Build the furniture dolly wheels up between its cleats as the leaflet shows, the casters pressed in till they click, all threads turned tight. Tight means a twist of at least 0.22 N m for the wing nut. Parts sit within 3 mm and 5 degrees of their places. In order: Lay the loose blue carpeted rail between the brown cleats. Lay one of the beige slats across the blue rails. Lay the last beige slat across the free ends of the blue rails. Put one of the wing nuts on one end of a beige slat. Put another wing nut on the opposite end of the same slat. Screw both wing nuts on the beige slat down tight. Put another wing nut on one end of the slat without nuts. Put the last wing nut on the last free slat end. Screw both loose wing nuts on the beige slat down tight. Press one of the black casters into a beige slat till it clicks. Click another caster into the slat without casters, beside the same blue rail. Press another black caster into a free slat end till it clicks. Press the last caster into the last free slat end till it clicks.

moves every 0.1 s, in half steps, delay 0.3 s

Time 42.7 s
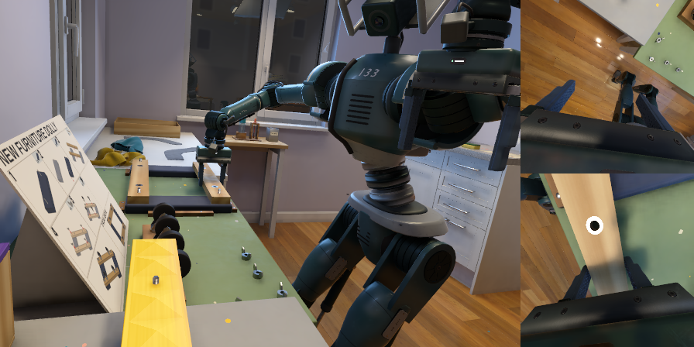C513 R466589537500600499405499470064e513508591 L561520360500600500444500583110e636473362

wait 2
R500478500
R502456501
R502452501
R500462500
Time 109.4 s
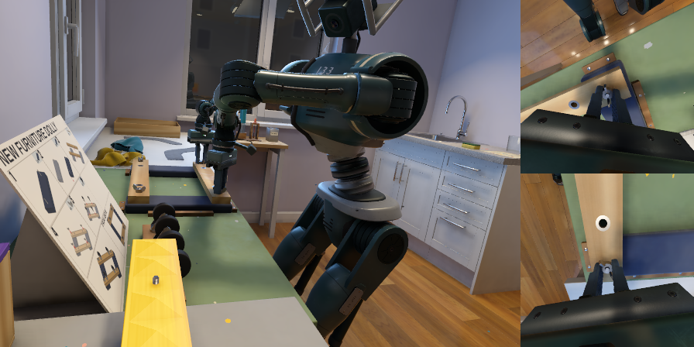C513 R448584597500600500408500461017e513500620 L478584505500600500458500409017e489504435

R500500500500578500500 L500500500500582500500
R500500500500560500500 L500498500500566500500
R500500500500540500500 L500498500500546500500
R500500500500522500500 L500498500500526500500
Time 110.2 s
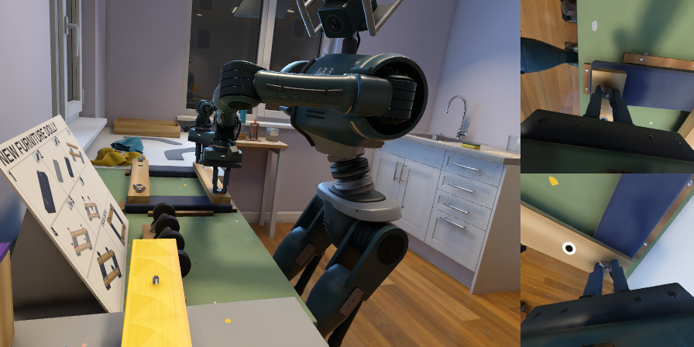C513 R447584597500600500415500552017e513501620 L478584505500600500402500482018e489504435

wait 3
R500500500500516500500
R500500500500532500500
R500500500500534500500
R500500500500530500500
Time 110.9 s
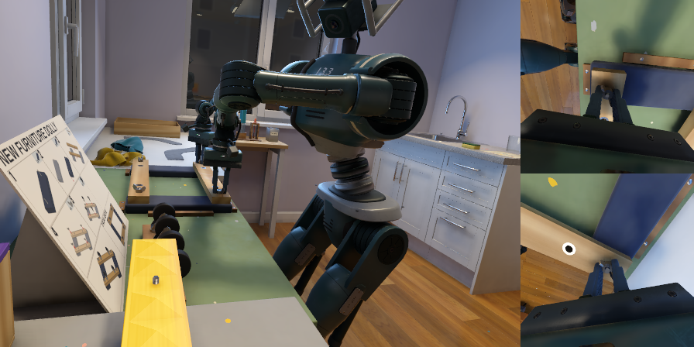C513 R447584597500600500416500554017e513501620 L478584505500600500402500483019e489504435

R500500500500518500500
hold
hold
R500500500500516500500
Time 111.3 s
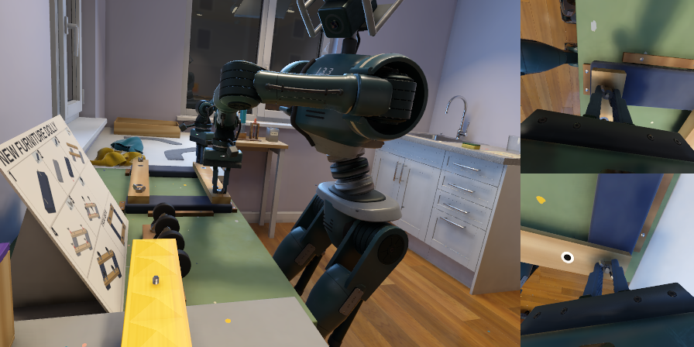C513 R447584597500600500430500572017e513501620 L478584505500600500402500483019e489504435

R500500500500534500500
R500500500500552500500
R500500500500562500500
R500500500500554500500
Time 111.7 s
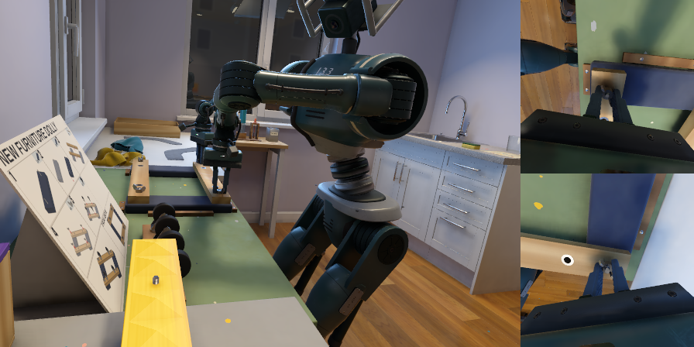C513 R447584597500600500437500578017e513501620 L478584505500600500401500483019e489504435

R500500500500536500500
R500500500500518500500
hold
hold
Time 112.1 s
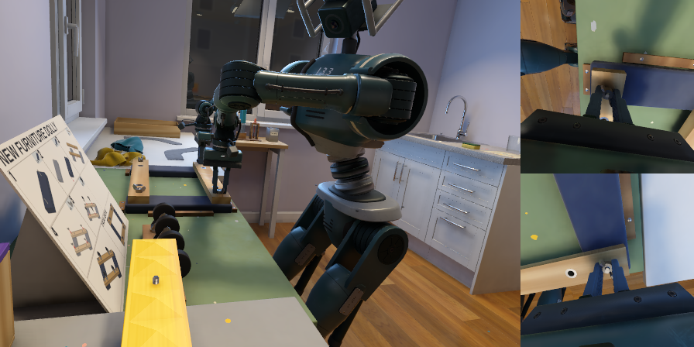C513 R447584597500600500472500596017e513501620 L478584505500600500401500483019e489504435

R500500500500514500500
R500500500500532500500
R501500498500552500500
R501500498500564500500
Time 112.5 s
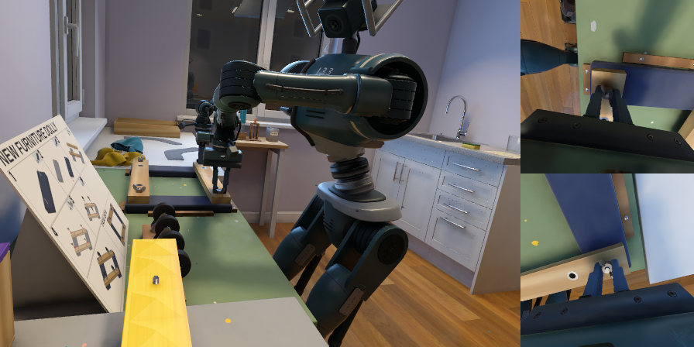C513 R447584597500600500478500598017e513500620 L478584505500600500401500483018e489504435

R501500498500570500500
R501500498500568500500
R501500498500554500500
R501500498500536500500
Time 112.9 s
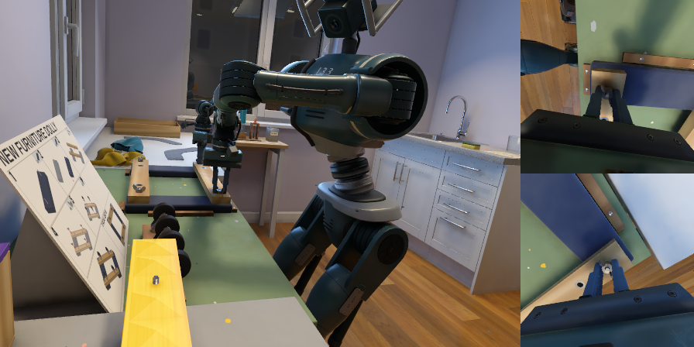C513 R447584597500600500518500598017e513500620 L478584505500600500401500483018e489504435

R501500498500518500500
hold
hold
R501500498500514500500
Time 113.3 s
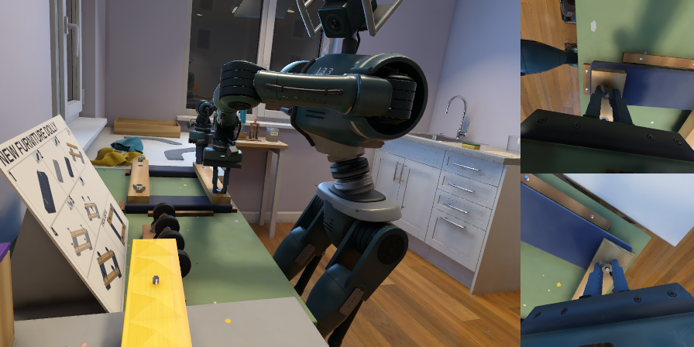C513 R447584597500600500550500587017e513500620 L478584505500600500401500483018e489504435

R501500498500532500500
R501500498500550500500
R501500498500564500500
R499500497500570500500e502506501
